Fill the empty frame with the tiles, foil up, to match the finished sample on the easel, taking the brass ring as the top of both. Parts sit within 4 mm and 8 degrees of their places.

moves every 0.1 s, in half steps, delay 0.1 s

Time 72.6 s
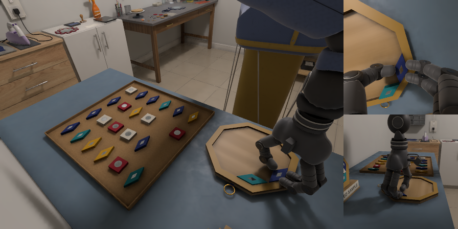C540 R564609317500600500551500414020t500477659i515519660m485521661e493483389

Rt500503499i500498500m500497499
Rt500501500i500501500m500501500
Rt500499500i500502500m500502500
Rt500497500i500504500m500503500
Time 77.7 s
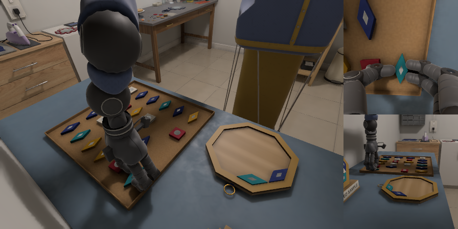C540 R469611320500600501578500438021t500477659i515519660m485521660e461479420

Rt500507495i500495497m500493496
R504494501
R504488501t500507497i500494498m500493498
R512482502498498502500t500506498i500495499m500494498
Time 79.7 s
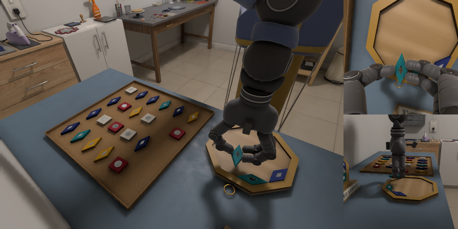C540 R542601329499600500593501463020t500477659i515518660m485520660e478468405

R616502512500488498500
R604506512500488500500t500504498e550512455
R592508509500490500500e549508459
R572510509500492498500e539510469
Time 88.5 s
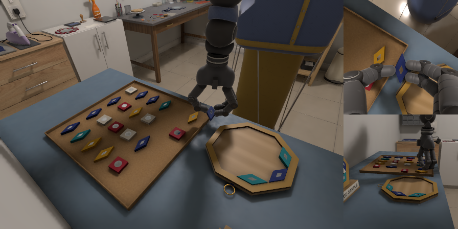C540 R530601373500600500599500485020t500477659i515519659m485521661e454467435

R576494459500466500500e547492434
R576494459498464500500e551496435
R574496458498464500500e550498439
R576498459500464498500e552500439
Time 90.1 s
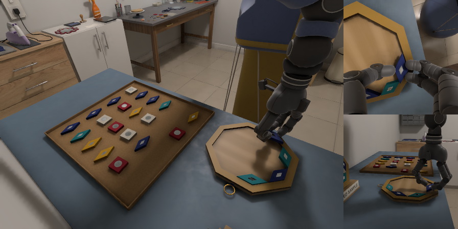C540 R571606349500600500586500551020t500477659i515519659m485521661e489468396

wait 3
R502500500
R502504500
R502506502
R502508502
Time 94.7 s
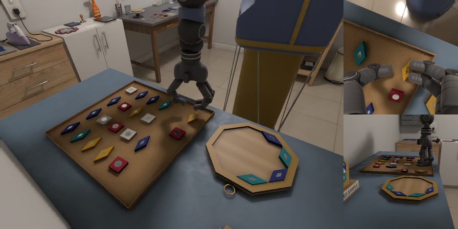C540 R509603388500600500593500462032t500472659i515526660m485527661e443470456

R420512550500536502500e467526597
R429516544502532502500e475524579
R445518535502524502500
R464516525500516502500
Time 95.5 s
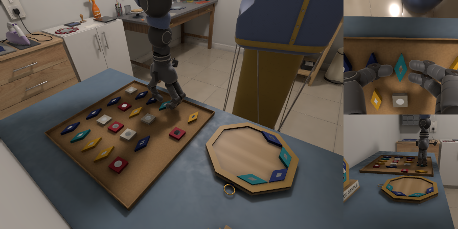C540 R487610400500600500577500436032t500472659i515526660m485527661e435478482

R502502500e494526509
Re494526511
hold
hold
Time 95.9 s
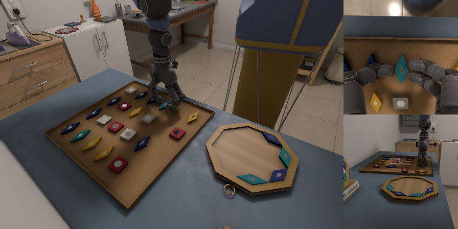C540 R487611401500600500577500436032t500472659i515526660m485527661e434481483

hold
Rt500506500i500496501m500495500
Rt500507500m500494500
Ri500495500
Ri500495500m500495500
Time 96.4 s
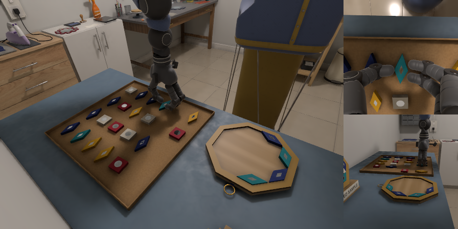C540 R487611400500600500577500436025t500477659i515524661m485523661e434482483

Rt500499499i500498499m500498499
Rt500503497i500496498m500495497
Rt500507495i500494497m500492496
R504492499m500493496
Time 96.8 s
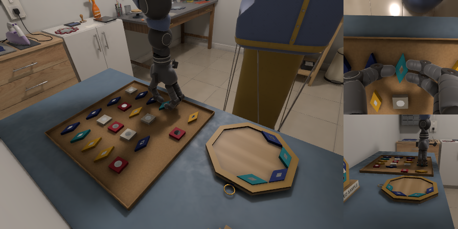C540 R487611400500600500577500436021t500477658i515520660m485521660e434482483

R506486499500498500500t500508497m500493497
R511480496500494500500t500506497i500495498
R516476491500488500500i500496498m500494498
R526476485500480500500t500505497i500496499
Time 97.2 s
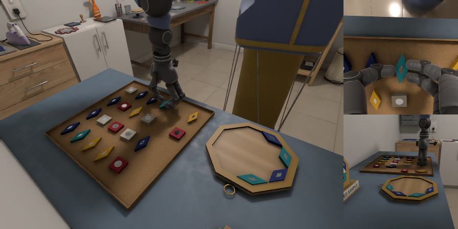C540 R488609400500600500578500438020t500478659i515520660m485521660e434481483

R534478483502474500500m500495498
R541482478502468500500t500505498i500497499
R546484475500464500500
R549486473500462500500t500504498m500496498
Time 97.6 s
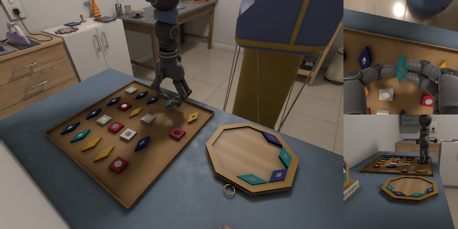C540 R494605396500600500588500453020t500478659i515519660m485521661e436478476

R549486473500462500500m500495498
R549488473500462500500t500505497e516486452
R549490473500462498500i500496498e518486453
R549490472500462498500e518488453
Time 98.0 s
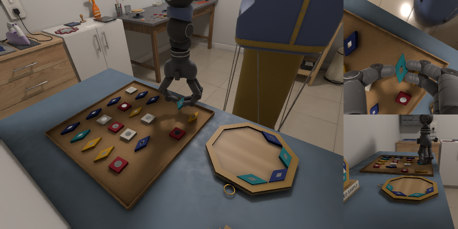C540 R504603391500600500598500479020t500477659i515519660m485521661e439475465

R549492473498462500500
R549492473498462500500
R549494473500462500500
R549494473500462500500
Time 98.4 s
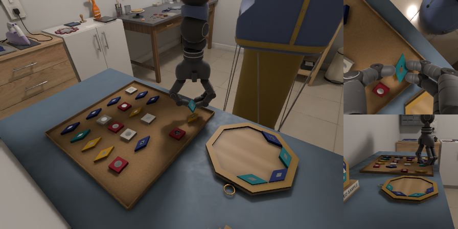C540 R514602385500600500600500507020t500478659i515519660m485521661e444472454

R549494473500462500500e524490452
R549494473500462500500
R549494473500462500500
R549496473500460500500
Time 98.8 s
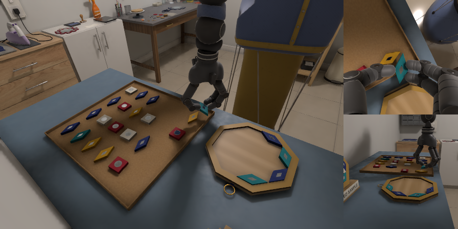C540 R524601379500600500594500534020t500477659i515519660m485521661e450470442

R546496475498462500500
R549498473498462500500e528494457
R549498473500462500500
R549498472500462500500
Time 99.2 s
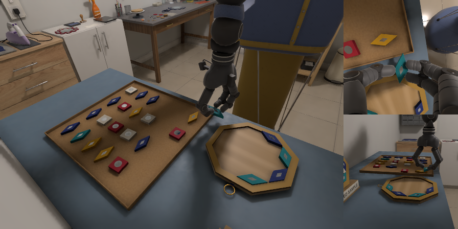C540 R533601373500600500580500559020t500478659i515519660m485521661e456469432

R549498473500462500500
R548500475500462500500
R549500473500462500500
R549502473498462500500e535498458
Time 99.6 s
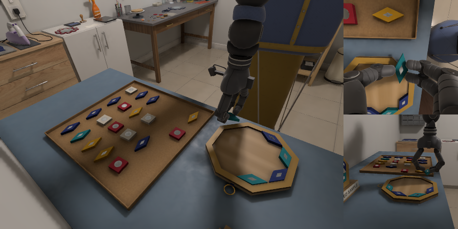C540 R543601368500600500561500580020t500478659i515519660m485521661e463468422

R548504475498462500500e535496460
R543506479500466500500
R537508479500470498500
R528510485500478500500
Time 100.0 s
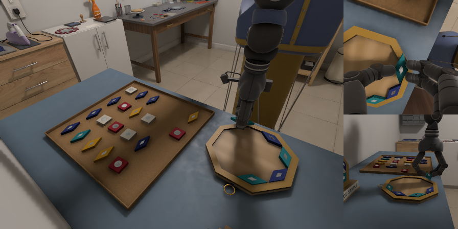C540 R552602363500600500540500592020t500478659i515519660m485521661e471467412

R518510492498486500500
R513510495498492500500t500504498i500497498m500496498
R507508497500496500500t500503498
R504504499
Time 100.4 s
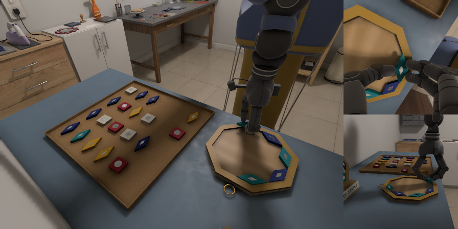C540 R557605360500600500526500597020t500478659i515519660m485521661e474468408

Ri500498499
Rt500504498
hold
hold
R504500501500496500500
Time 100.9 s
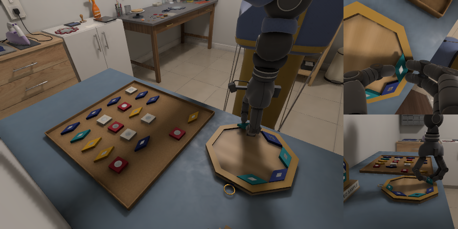C540 R557606359500600500525500597020t500477659i515519659m485520660e475469408

R503500503500492500500
R503504503
R502506500
R502508500
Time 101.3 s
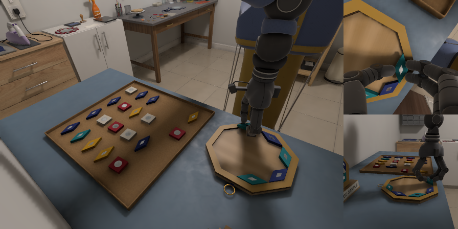C540 R557607360500600500521500598020t500477659i515519659m485520660e475469408

R502508500
R504508501
R504506501
R503502503
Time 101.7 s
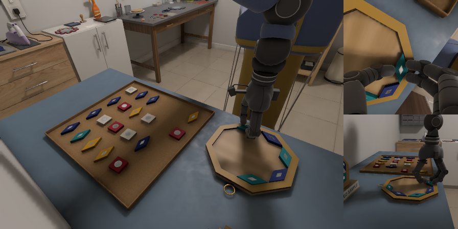C540 R557609360500600500522500598020t500477659i515519659m485520660e475471407

R503498505
R503498505500498500500
hold
hold
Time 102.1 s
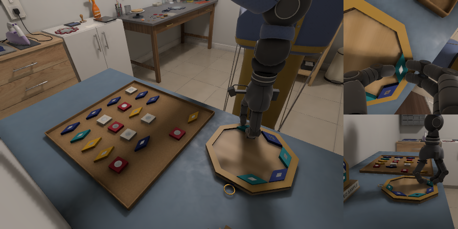C540 R557609360500600500521500598020t500477659i515519659m485520660e475471407

Rt500505498i500497499
Rt500506497m500495498
Ri500496498
Rt500505498i500497499m500496499
Rt500502499i500499499m500499499
Rt500499500i500501500m500501500
Rt500498500i500503500m500503500
Rt500496500i500504500m500504500
Rt500495500i500506500m500505500
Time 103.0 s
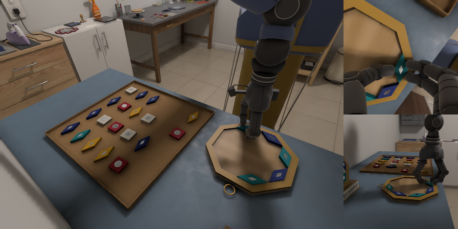C540 R557609360500600500521500598021t500477659i515519659m485521660e475471407

Rm500504500
Rt500499500
hold
hold
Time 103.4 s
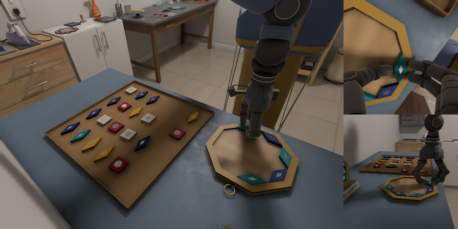C540 R557609360500600500521500598032t500472659i515526660m485527660e475471407

hold
R502492502
R502486502
R496480499500504502500
R490474498500510502500e493482513
R478474497500516500500e483484523
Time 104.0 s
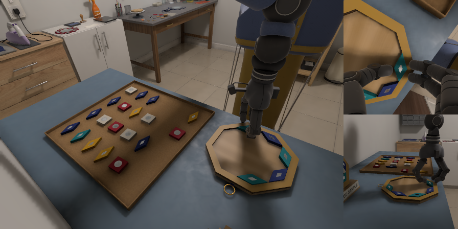C540 R557607360500600500522500598032t500472659i515526660m485527660e475470408

R466478497500524500500
R454484496500530500500
R446488495500536500500
R442490494500538500500
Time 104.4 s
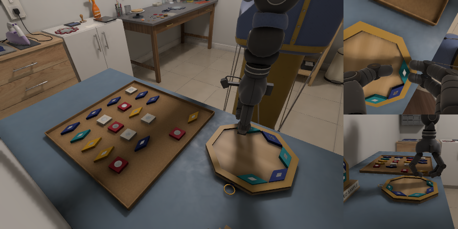C540 R551603360500600500534500594032t500472659i515526660m485527660e470467413

R444492494500538500500
R444494494500538502500e473504533
R444496494500538502500e475504531
R446496495500538502500
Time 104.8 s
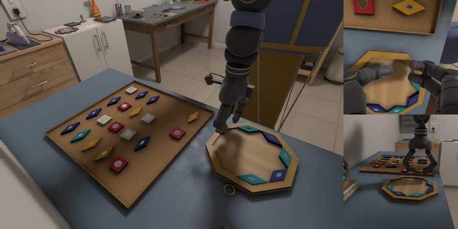C540 R537602358500600500561500579032t500472659i515526660m485527660e463468421

R444498496500538500500
R444498496500538500500
R444498494500536500500
R444498494500538502500
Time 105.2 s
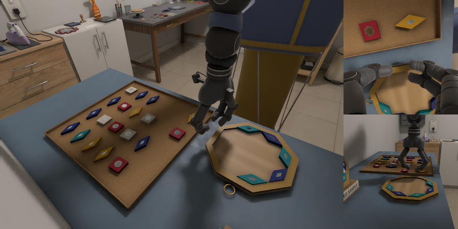C540 R525602357501600500581500559032t500472659i515526660m485527660e457470428

R444498494500538502500e485508523
R444498494500538502500
R444498492500538502500
R444500494500538500500
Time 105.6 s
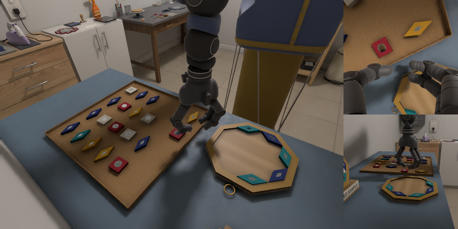C540 R514602355500600500592500538032t500472659i515526660m485527660e453472434

R442502494500538500500
R444502496500536502500
R444502494500536502500e488510520
R444502494500538502500
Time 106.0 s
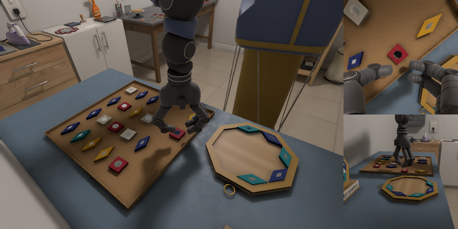C540 R500603354500600500600500508032t500472659i515526660m485527660e449475440

R444502494500538500500
R444504494500538500500
R444506496500538502500
R444508494500538502500
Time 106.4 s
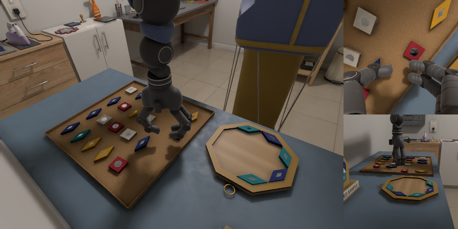C540 R488604352501600500598499480032t500472659i515526660m485527660e447477444

R444508494500538502500e492516510
R452510496500532502500e492514510
R460512496500528502500e495514505
R472514498500520502500
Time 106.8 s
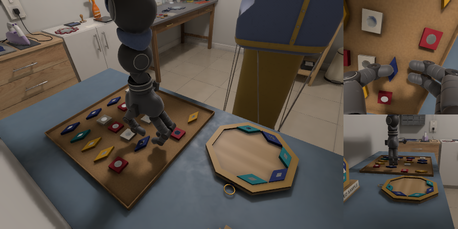C540 R476606351500600500589500455032t500472659i515526660m485527660e445480447

R480512498500514502500
R490510500500508500500
R496510499498504500500
R500506500
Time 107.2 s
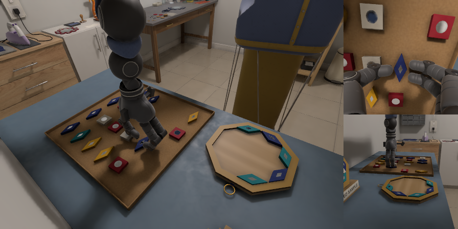C540 R471609351500600501584500445032t500472659i515526660m485527660e444483447

R502504502
hold
R502500500
hold
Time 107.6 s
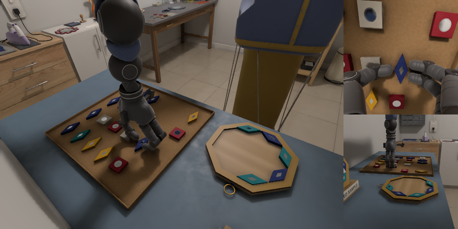C540 R470611351500600500583500445032t500472659i515526660m485527660e444484448

hold
hold
Rt500507500i500496501m500495500
hold
Ri500495501m500495500
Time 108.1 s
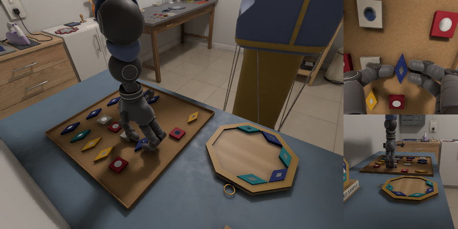C540 R470611350500600500583500445026t500476659i515524660m485524660e444484448

Rt500503500i500495500m500495500
Rt500501498i500498498m500497498
Rt500505496i500495497m500493497
Rt500509494i500493496m500491495
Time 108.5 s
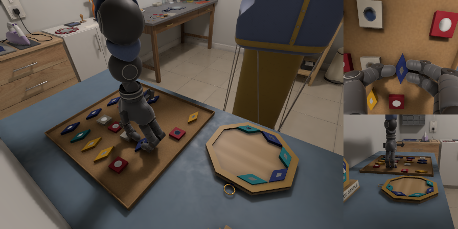C540 R470611350500600500583500445020t500478659i515520660m485522661e444484448

Rt500509495i500494497m500492496
R504494501t500510495i500493497m500490496
R504488501t500506497i500496499m500493497
R510480502502502500500
R520472502502504502500t500505497i500497499m500494497
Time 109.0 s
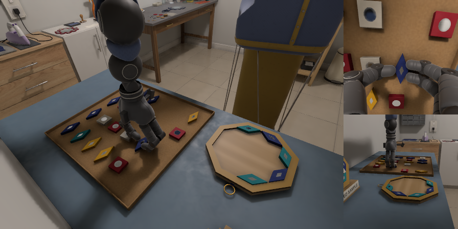C540 R470611350500600500583500445020t500478658i515520660m485522660e444483448

R540468504500508502500
R560468507500510500500t500505498
R580472509500514500500m500494498e510492482
R600476509500518500500e514492474
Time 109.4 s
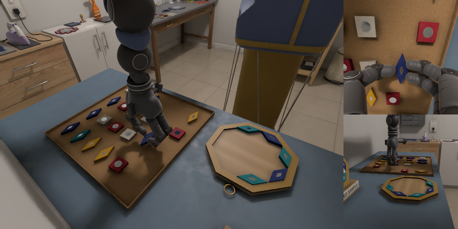C540 R478605351500600500580500440020t500478658i515520660m485522660e445481447

R612480510500520500500m500494497e514494470
R614486512500520498500t500506497e518502463
R614490512500520498500m500493497e526486456
R614494512500520498500i500496499e536472448
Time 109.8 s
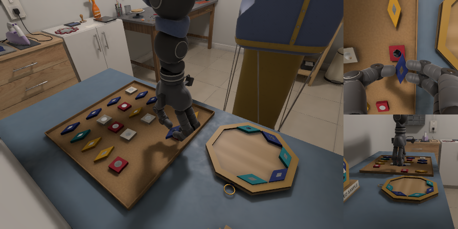C540 R499601353499600500571500430020t500478659i515519660m485522661e448479441

R614494512500520500500e536480446
R614498514500520498500e534500446
R608502513500518498500
R594508510500516498500
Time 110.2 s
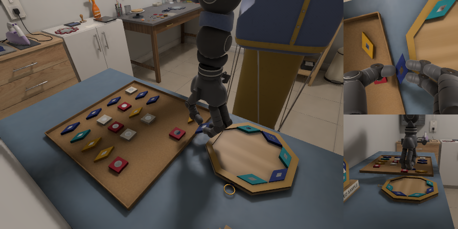C540 R523601356499600500560500420020t500478659i515519660m485521661e456475429

R572512507500512498500
R552514507500508498500
R530512504500506500500
R516510501t500504498i500499499m500495497
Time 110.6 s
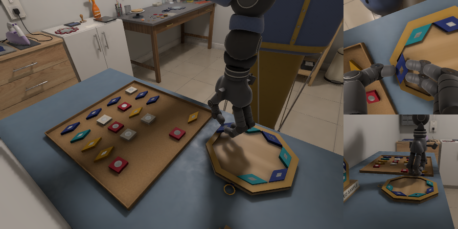C540 R539604358500600500552500415020t500478659i515519660m485521661e461478420

R508508502
R504504501
R502500500
Ri500498500m500494498
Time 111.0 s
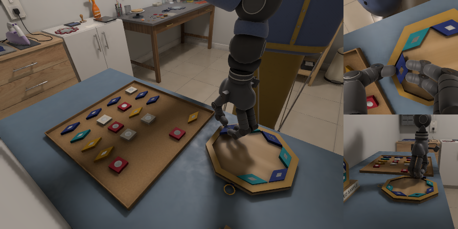C540 R541606358500600500551500414020t500478659i515519660m485522660e462479419

hold
Rt500505498
Ri500498499
hold
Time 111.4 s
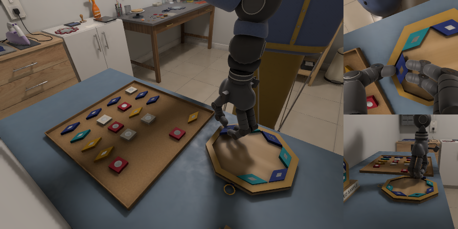C540 R541606358500600500551500414020t500478659i515519660m485522661e462480419

R503498503500502500500
R503502503t500504498i500499499
R502506502m500495497
R502508500
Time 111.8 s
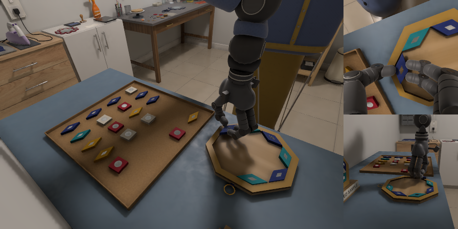C540 R541606358500600500550500414020t500478659i515519660m485522661e462480419

R502506500e498504502
R504506501e498502502
R504504501
R502504502
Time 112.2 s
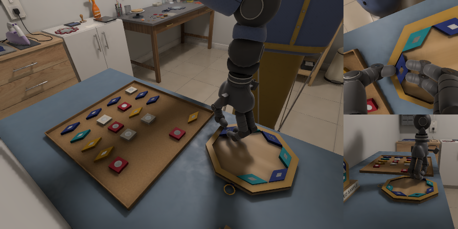C540 R541608358500600500550500414020t500478659i515519660m485522660e462481418

R499500504
hold
R501498504
R502498502
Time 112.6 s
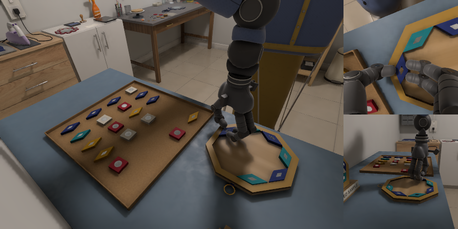C540 R540609358500600500550500414020t500478659i515519660m485522660e462481418

hold
Rm500494497
hold
Rt500505498i500498500
Rt500502499i500499500m500497499
Rt500499500i500500499m500499500
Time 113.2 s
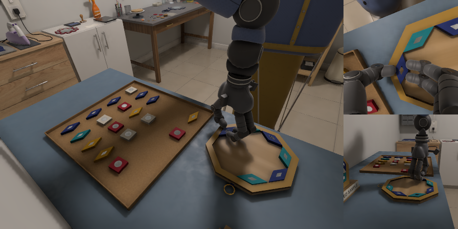C540 R540609359500600500550500414020t500478659i515520660m485522660e462481419

Rt500498500i500502500m500502500
Rt500497500i500503500m500503500
Rt500496500i500505500m500505500
Rt500495500i500505500
